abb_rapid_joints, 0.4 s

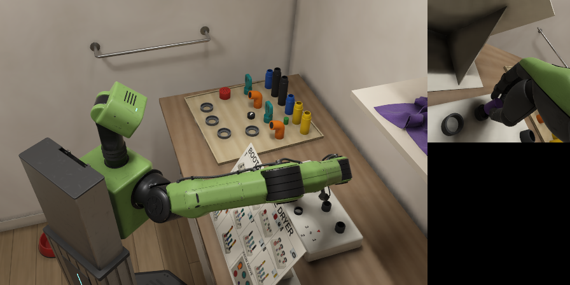R joints -34 126 86 71 50, 457 -347 109, 17 19 -97, -17 97 16, 14, tips 15 31 124, 24 60 125, 6 61 125, -10 43 56. Torso joints 540. Base. Camera -443 -782 1187, 57 48 -67, 64 -77 -2
MoveAbsJ [-33.6,126.3,85.7,70.8,49.9], vmax, fine, tool0;
g_MoveTo 14.3;
Set_thumb [14.9,30.8,123.7];
Set_index [23.8,59.5,125.1];
Set_middle [5.6,60.6,125.0];
Set_ring [-10.1,42.9,55.8];
Set_torso [539.5];
Set_base [0.0,0.0,0.0];

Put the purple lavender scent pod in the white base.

MoveAbsJ [-33.8,125.8,86.0,69.8,50.0], vmax, fine, tool0;
g_MoveTo 0.1;
Set_thumb [16.3,41.2,120.8];
Set_index [22.8,54.4,123.5];
Set_middle [6.4,56.6,123.6];
Set_ring [-10.1,42.9,55.7];
